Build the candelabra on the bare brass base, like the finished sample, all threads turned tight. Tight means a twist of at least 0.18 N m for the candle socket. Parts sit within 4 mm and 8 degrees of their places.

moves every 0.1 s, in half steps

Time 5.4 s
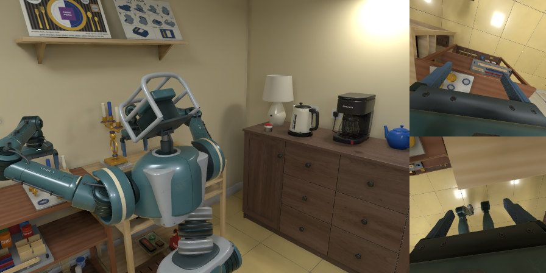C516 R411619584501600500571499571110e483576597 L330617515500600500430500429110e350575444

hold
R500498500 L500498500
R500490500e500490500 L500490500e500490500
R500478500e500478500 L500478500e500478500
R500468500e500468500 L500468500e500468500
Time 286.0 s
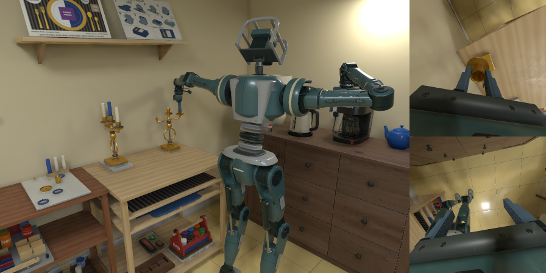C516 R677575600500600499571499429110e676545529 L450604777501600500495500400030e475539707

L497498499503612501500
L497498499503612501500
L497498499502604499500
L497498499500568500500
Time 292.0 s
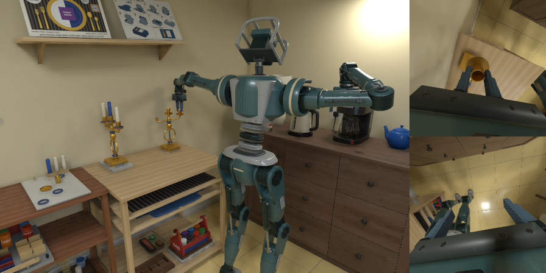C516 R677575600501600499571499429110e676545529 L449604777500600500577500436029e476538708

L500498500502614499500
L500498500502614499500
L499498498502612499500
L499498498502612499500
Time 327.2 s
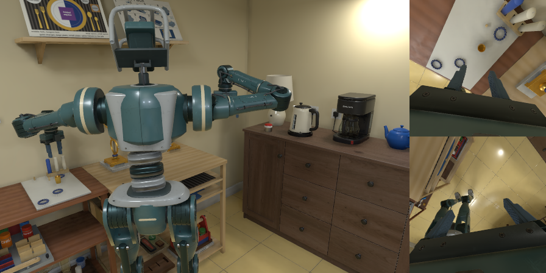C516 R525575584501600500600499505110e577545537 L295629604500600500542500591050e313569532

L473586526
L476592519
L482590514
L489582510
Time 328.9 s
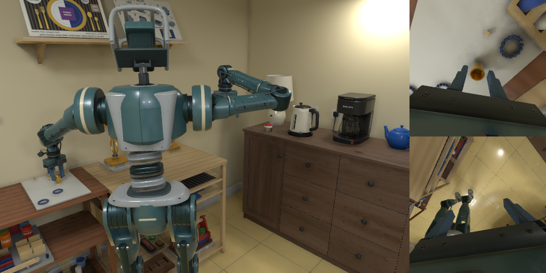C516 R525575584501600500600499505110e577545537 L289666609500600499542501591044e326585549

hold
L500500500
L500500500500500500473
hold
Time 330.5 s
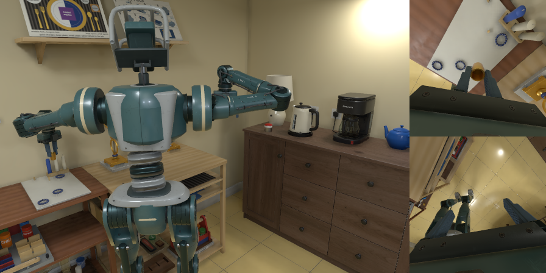C516 R525575584501600500600499505110e577545537 L292626603499600499535501594029e313569533

L527422423501474497500
L531434412499470498500
L533442408499470498500
L534448405499468498500
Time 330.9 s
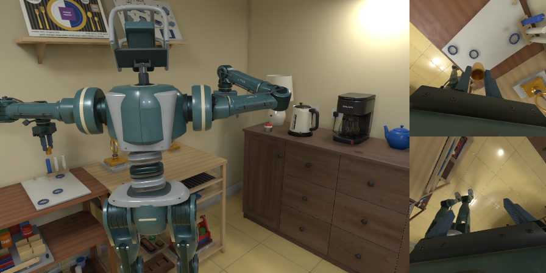C516 R525575584501600500600499505110e577545537 L297614587499600499518501598029e309549514

L533448404499468498500
L533448404499466498500
L533446404499466498500
L533446404502468499500e552420414
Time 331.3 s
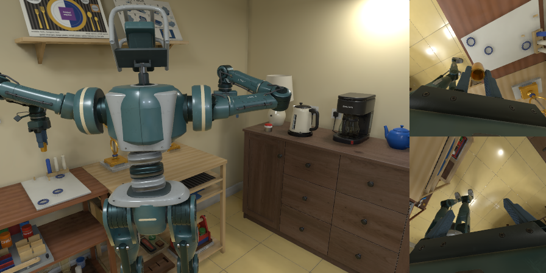C516 R525575584501600500600499505110e577545537 L305603566500600499494501600029e316524497

L533446404502468499500
L531446405499468498500
L532446406499468498500
L530448410500468500500e575478411
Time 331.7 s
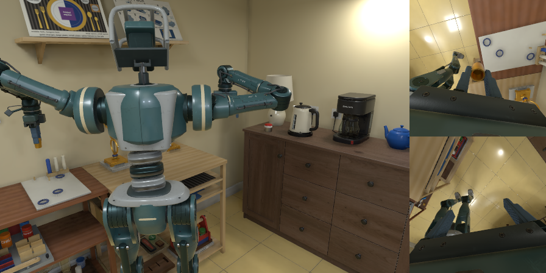C516 R525575584501600500600499505110e577545536 L313590544500600499468501595029e330511478

L528452415500470500500e565514408
L522462434500478500500e546534424
L513474455499486498500e527532448
L505488479499492498500e511520474
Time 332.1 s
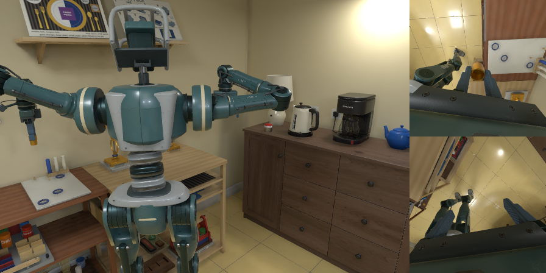C516 R525574584501600500600499505110e577545537 L317583531500600499455501589029e341515462

hold
L500500500
hold
B501499500
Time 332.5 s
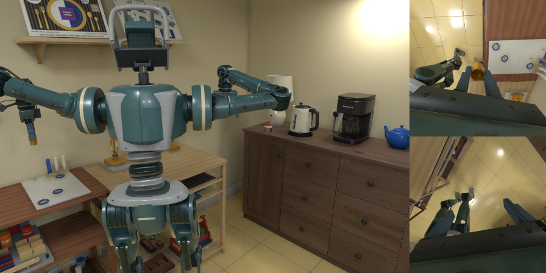C516 R525575584501600500600499505110e577545537 L317583531501600499454501589029e341516461

B504497496
B510491488
B518484480
B526478472
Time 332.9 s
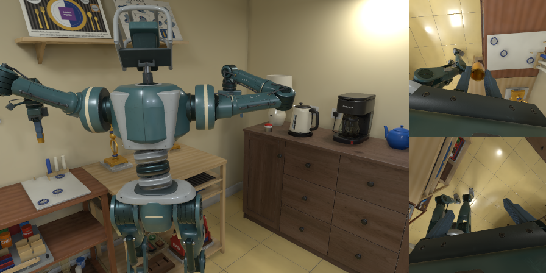C516 R532574586501600500600499501110e581545537 L323583542501600500458501591029e343516469

B532473466
B536468461
B540465457
B542463454
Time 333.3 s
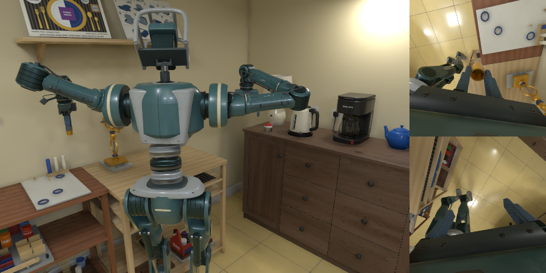C516 R555574592501600500599499489110e596545536 L341583572501600499469501595029e352516496

B542463453
B541463454
B539465457
B535469461
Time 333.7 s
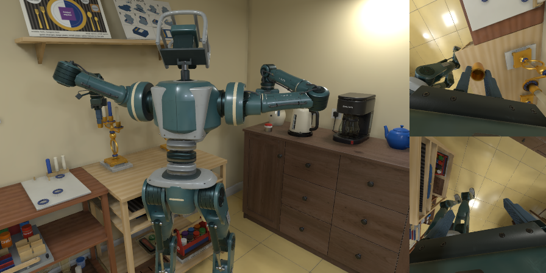C516 R581575594501600500597499476110e614545534 L366583603500600499482501598029e367516526

B530473466
B525479473
B518485481
L497500499 B510491489
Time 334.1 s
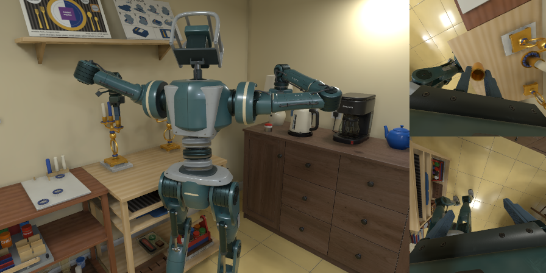C516 R595575594501600499595499469110e625545531 L382583619500600499489501599029e378516544

B505496494
B509497492
B521494482
B534489471
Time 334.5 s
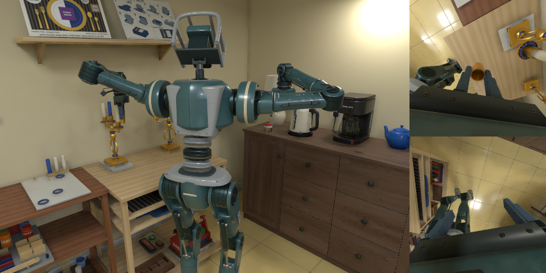C516 R598574593501600500594499466110e628545530 L385583624501600500492500600029e381516551

B545484462
B553481455
B558478449
B560477447
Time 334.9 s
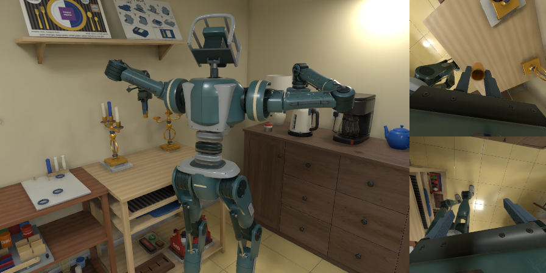C516 R617574598501600499589499454110e638545530 L411583655500600499505501600029e397516583

B560477447
B558479450
B552481454
B544484461
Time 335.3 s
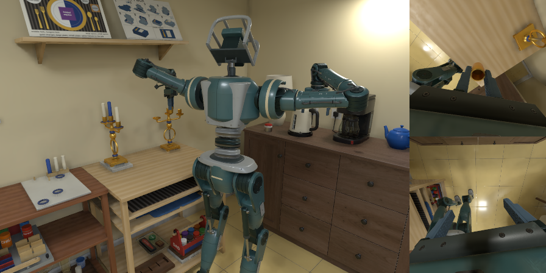C516 R643575598500600499580499440110e651545529 L448583689500600499521501598029e420516617

B533488470
L496498497502500499500 B522493481
B510497491
hold
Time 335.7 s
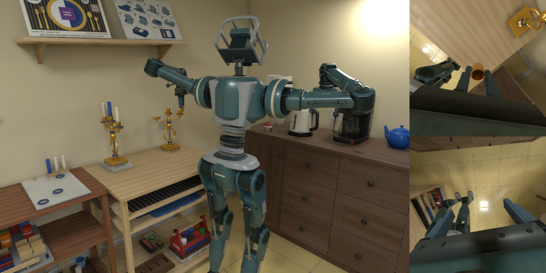C516 R650575598500600499577499436110e656545527 L461583698500600499526501597029e431516630

hold
hold
hold
hold
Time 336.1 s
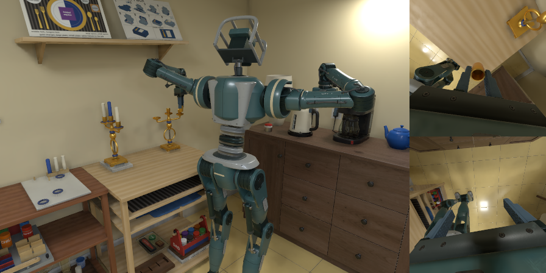C516 R650575597501600499577499436110e656545527 L460583697500600500526500597029e431516629

hold
hold
L487500514e491518509
L471500531e480538522
L451500553e475554538
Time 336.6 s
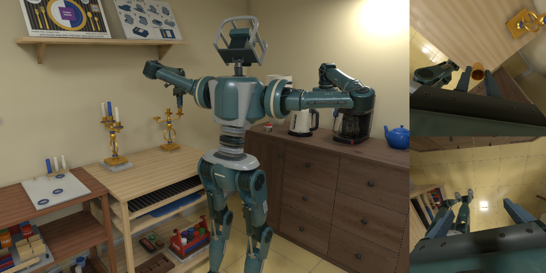C516 R650575597501600499577499436110e656545527 L458583699500600500526500597029e429520632

L437498569e481540546
L429500576e490526555
L426498579
L424500580
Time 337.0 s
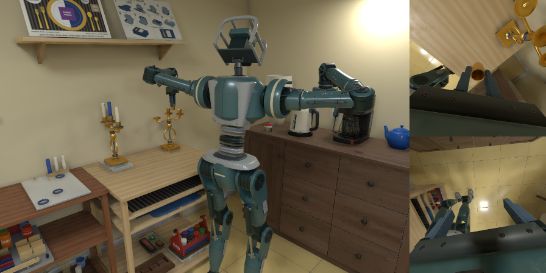C516 R650574597501600499577499436110e656545527 L443583716501600499526501597029e426527643

L424500580
L424498583
L424498583
L426502579
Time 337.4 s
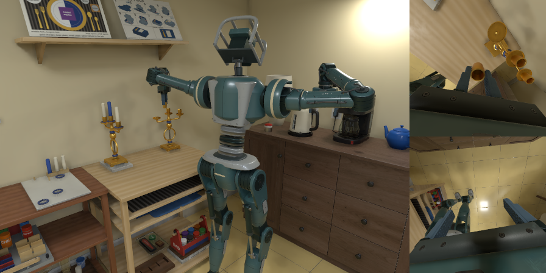C516 R650575597501600499577499436110e656545527 L426582733501600499526501597029e428529658

L430510573
L441530556
L453550536
L465558520
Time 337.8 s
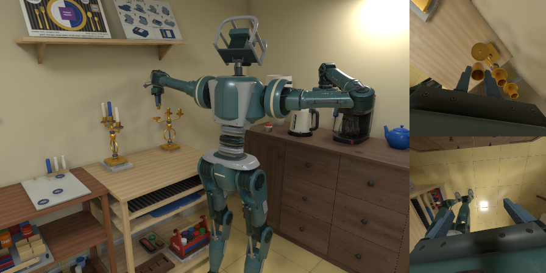C516 R650575597501600499577499436110e656545527 L414589744501600499526501597029e432535672

L474558511
L485550506
L492538502
L498518501
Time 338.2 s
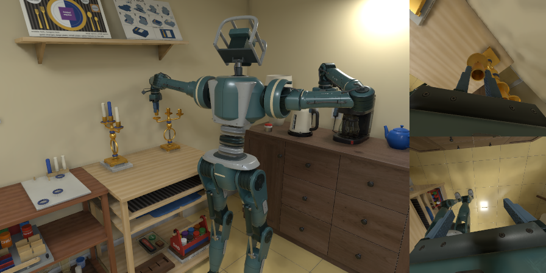C516 R650574597501600499577499436110e656545527 L410600746500600500526500597029e433538675

L499504498
hold
L500498500500498500500
hold
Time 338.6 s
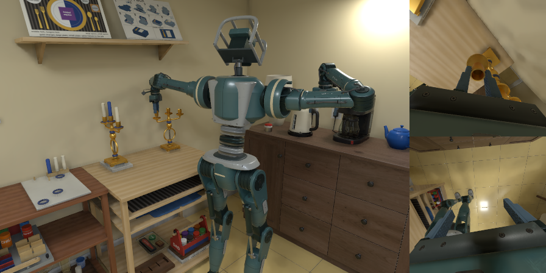C516 R650575597501600499577499436110e656545527 L410600746500600500526500597029e433538675

L500500500
hold
L500504500
L500510500
L500514500
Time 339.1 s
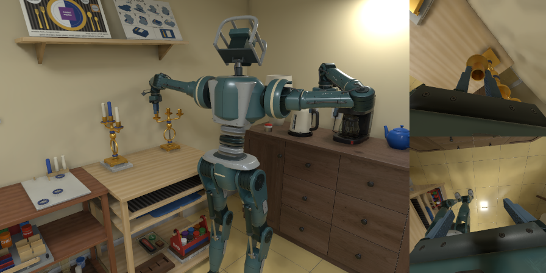C516 R650575597501600499577499436110e656545527 L410602746500600500525500597029e433538675

L502514499
L502508499
hold
hold
L500504500500546500500
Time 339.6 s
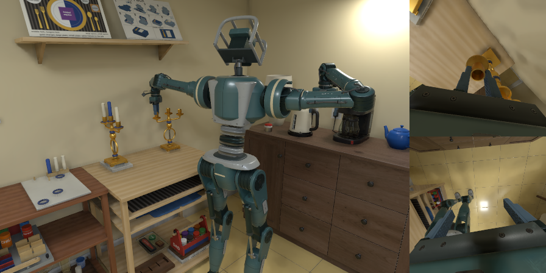C516 R650575597501600499577499436110e656545527 L410603746500600500525500597029e433539675

L500504500500590500500
L500504500500608500500e498506496
L499504498500610500500
L500504500500612500500
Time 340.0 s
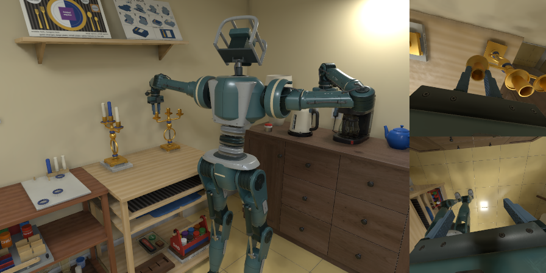C516 R650575597501600499577499436110e656545527 L410603746500600500582500557029e432539675

L500502500500610500500
L500502500500610500500e497510495
L500502500500612500500
L500502500500610500500
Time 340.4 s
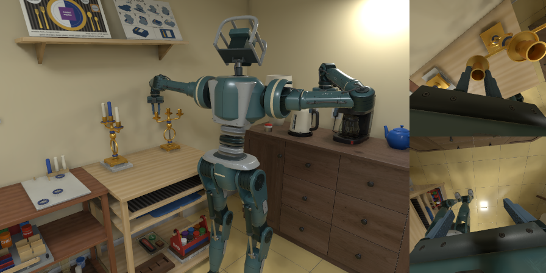C516 R650575597501600499577499436110e656545527 L410603746500600500600500491029e432541674

L500502500500610500500
L500502500500610500500
L500502500500610500500
L500502500500610500500
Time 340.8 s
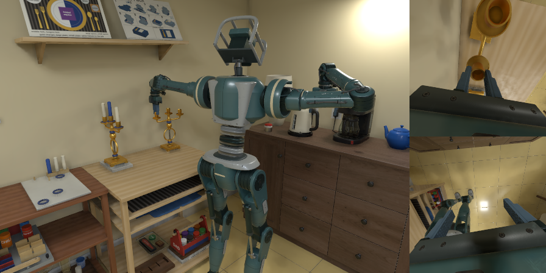C516 R650575597501600499577499436110e656545527 L410603746500600500563500422029e432541675

L500502500500610500500e498508501
L500502500500608500500
L500502500500608500500
L500502500500610500500
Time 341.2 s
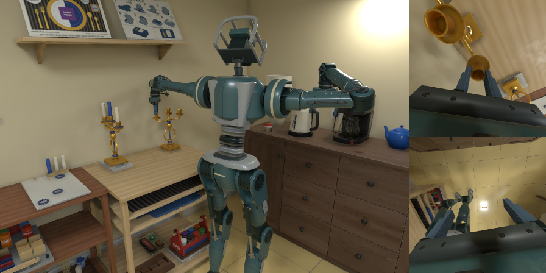C516 R650575597501600499577499436110e656545527 L410603746500600500479500402029e432542675

L500502500500610500500
L500502500500610500500e499506503
L500502500500602500500
L500502500500564500500
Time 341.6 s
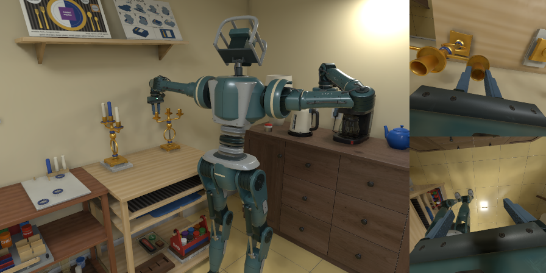C516 R650575597501600499577499436110e656545527 L410603746500600500416500446029e432542675

L500502500500524500500
hold
hold
L500502500500454500510
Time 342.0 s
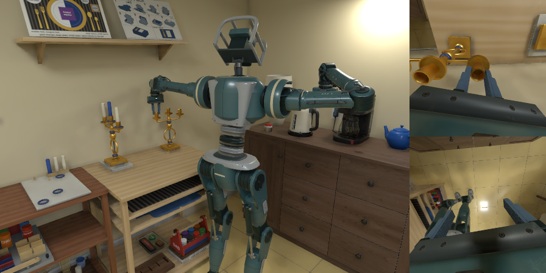C516 R650575597501600499577499436110e656545527 L410603746500600500411500455029e432542675

L500502500500408500506
L500500500500386500500e499502498
L499500498500386500500
L500500500500386500500
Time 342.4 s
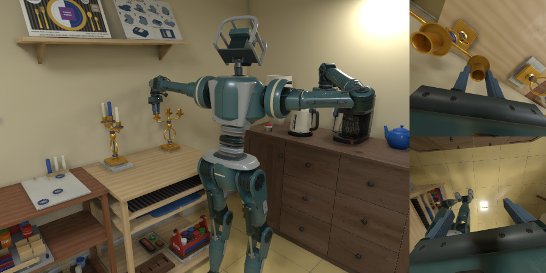C516 R650574597501600499577499436110e656545527 L410603746500600500464500407035e432542675

L499500498500386500500
L500500500500386500500
L500500500500386500500e500500500
L500500500500386500500
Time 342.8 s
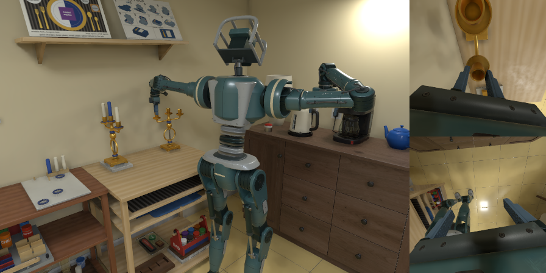C516 R650575597501600499577499436110e656545527 L409603746500600499535500406035e432541675

L500500500500386500500
L500500500500386500500
L502500499500386500500
L500500500501386502500e498500496
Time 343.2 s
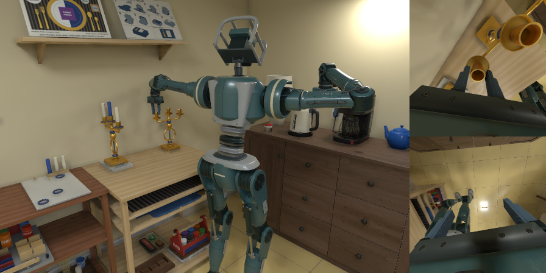C516 R650575597501600499577499436110e656545527 L410603746500600499596500473035e432540675

L500500500500386500500
L502500499500386500500
L502500499500386500500
L500500500500386500500
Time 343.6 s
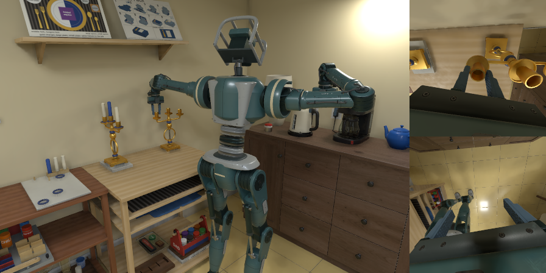C516 R650574597501600499577499436110e656545527 L410603746500600500585500553035e432539675

L500500500500386500500
L501500502500386500500e500502500
L501500502500386500500
L501500502500386500500
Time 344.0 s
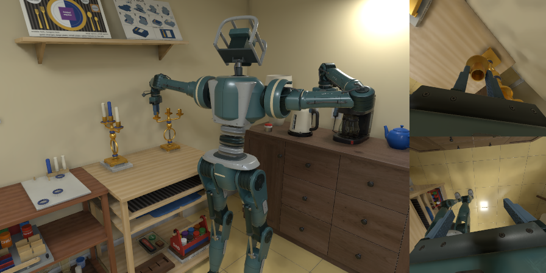C516 R650574597501600499577499436110e656545527 L410603746500600500528500596035e432539675

L500500500500386500500
L500500500500386500500
L498500501500386500500
L498500501500386500500e500502504
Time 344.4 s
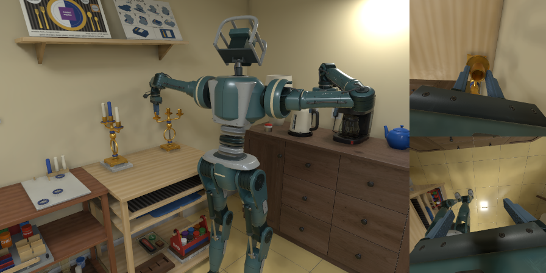C516 R650575597501600499577499436110e656545527 L410603746500600500439500579035e433537676

L500500500500386500500
L500500500500386500500
L500500500500392500500
L500500500500432500500
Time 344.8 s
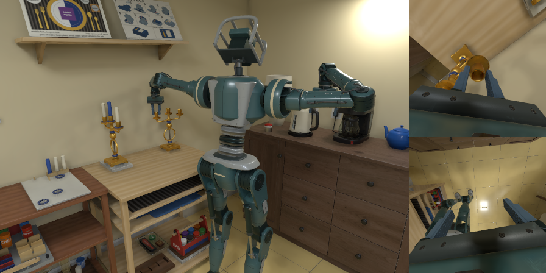C516 R650575597501600499577499436110e656545527 L410603746500600500401500510035e433537676

L500500500500474500500
hold
hold
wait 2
L499500498
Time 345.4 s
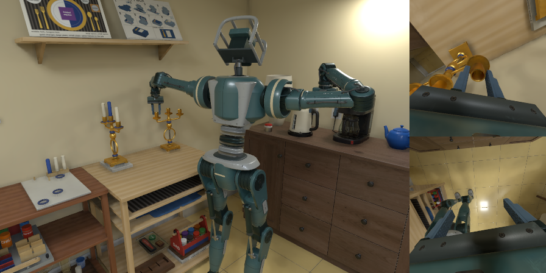C516 R650575597501600499577499436110e656545527 L410603746500600500400500499035e433536676

L497500499
hold
hold
hold
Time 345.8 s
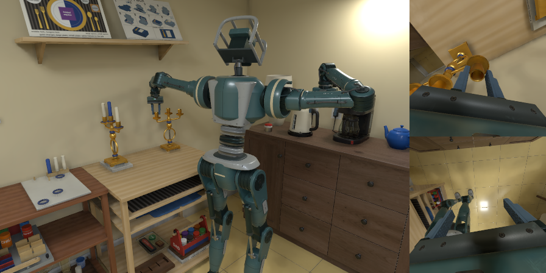C516 R650575597501600499577499436110e656545527 L409603746500600500400500499035e433536676

L502500499500546500482
L502502499500592500500
L500500500500612500500e496510497
L500500500500614500500
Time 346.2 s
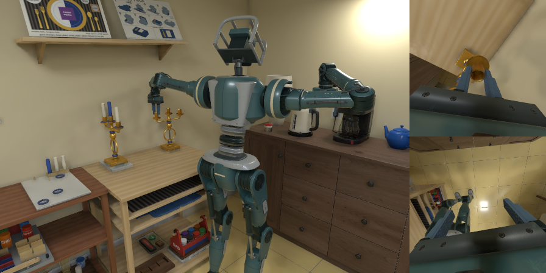C516 R650575597501600499577499436110e656545527 L410603746500600500413500549029e433537676

L500500500500614500500
L500500500500614500500
L499500498500614500500
L499500498500614500500e496510497
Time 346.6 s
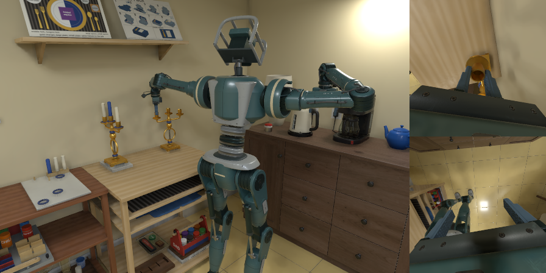C516 R650575597501600499577499436110e656545527 L410603746500600500488500599029e433538675

L499500498500614500500
L499500498500614500500
L499500498500614500500
L499500498500614500500
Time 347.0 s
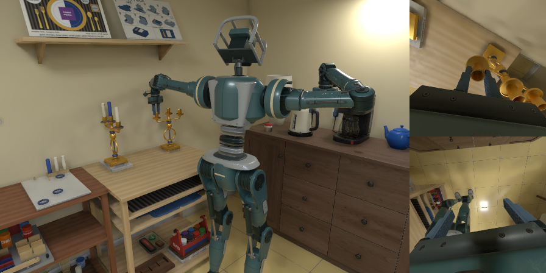C516 R650575597501600499577499436110e656545527 L410603746500600500565500576029e432539675

L499500498500614500500
L499500498500614500500e498506496
L499500498500612500500
L499500498500614500500
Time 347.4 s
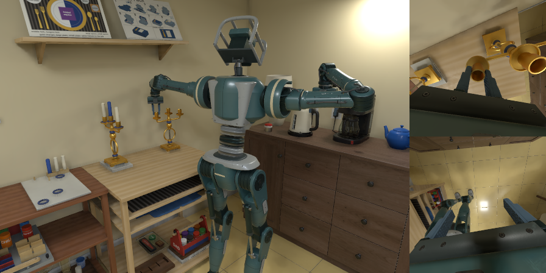C516 R650575597501600499577499436110e656545527 L410603746500600500599500514029e432540675

L497500499500614500500
L497500499500614500500
L497500499500614500500e498510496
L497500499500614500500
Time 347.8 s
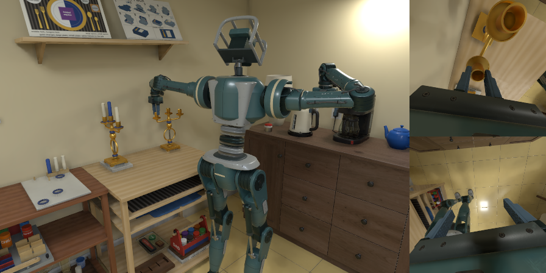C516 R650575597501600499577499436110e656545527 L410604746500600500570500428029e432541675

L497500499500614500500
L497500499500614500500
L497500499500612500500
L497500499500612500500
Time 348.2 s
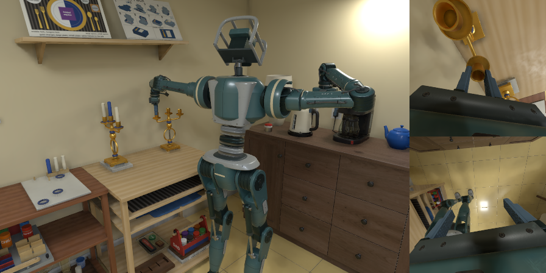C516 R650575597501600499577499436110e656545527 L410604746500600500495500400029e432542675

L498500501500614500500
L498500501500614500500e499508503
L498500501500614500500
L498500501500606500500
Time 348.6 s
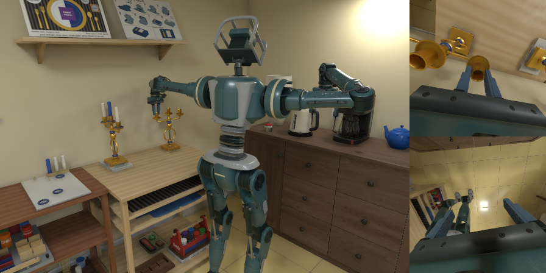C516 R650575597501600499577499436110e656545527 L410604746500600500423500436029e432542675

L498500501500568500500
L498500501500526500500
hold
hold
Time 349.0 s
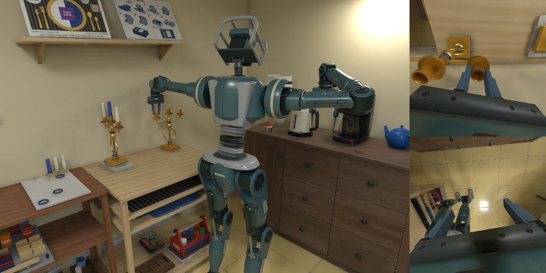C516 R650575597501600499577499436110e656545527 L410604746500600500411500454029e432542675

L497500499500454500510
L497500499500406500507e499502503
L500500500500386500500
L503500501500386500500
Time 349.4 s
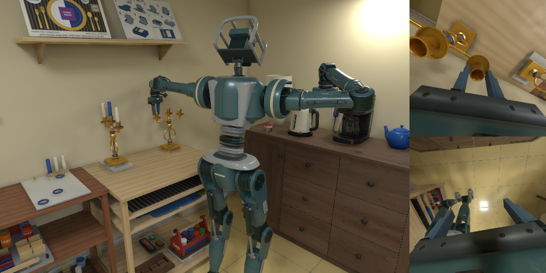C516 R650575597501600499577499436110e656545527 L409604746500600500456500410036e432542675

L500500500500386500500
L500500500500386500500
L500500500500386500500e499504498
L500500500500386500500
